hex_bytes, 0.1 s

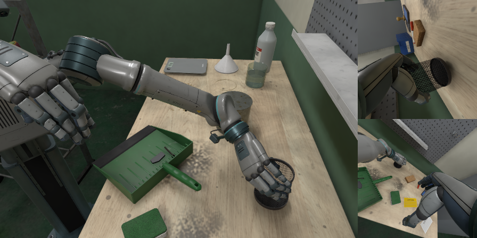R -200 218 276, 0 100 0, 96 0 -28, 93, tips 15 -10 122, 21 103 119, 4 105 123, -13 105 119, -28 101 98. L 218 475 338, 83 53 -19, 24 -3 97, 73, tips 16 -2 123, 21 -91 122, 4 -89 123, -12 -84 119, -28 -85 106. Camera 1461, -3 63 78, 100 4 0

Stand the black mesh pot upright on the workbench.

80080080080080080000080080080080080080080080080080080080080080080084280082A80080080060B7FE81780C800800800800800800800800800800800800
